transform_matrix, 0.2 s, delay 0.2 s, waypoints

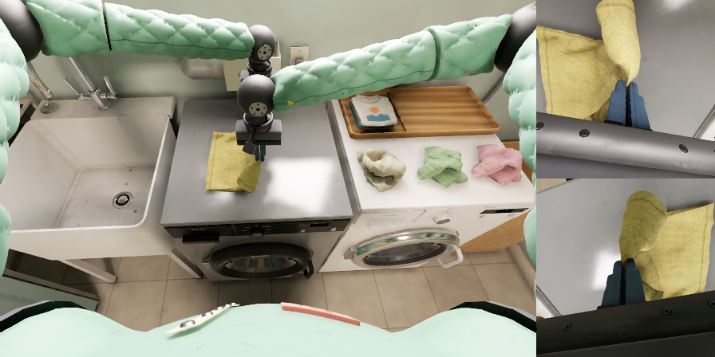R 589 24 154, 0 0 -100, -1 100 0, 3. L 793 25 155, 0 0 -100, 0 -100 0, 3. Base. Head 0 56. Camera 138 0 722, 55 0 -83, 0 -100 0
right matrix: -1.000 -0.007 0.003 0.589 -0.007 1.000 0.001 0.024 -0.003 0.001 -1.000 0.154; gripper: 0.003
left matrix: 1.000 0.003 -0.003 0.793 0.003 -1.000 0.002 0.025 -0.003 -0.002 -1.000 0.155; gripper: 0.003
base: 0.000 0.000 0.000
head: 0.001 0.977

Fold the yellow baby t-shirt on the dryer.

right matrix: -1.000 -0.008 0.003 0.589 -0.008 1.000 -0.001 -0.025 -0.003 -0.001 -1.000 0.115; gripper: 0.001
left matrix: 1.000 0.000 -0.002 0.793 0.000 -1.000 0.002 -0.025 -0.002 -0.002 -1.000 0.115; gripper: 0.001
head: 0.000 0.973
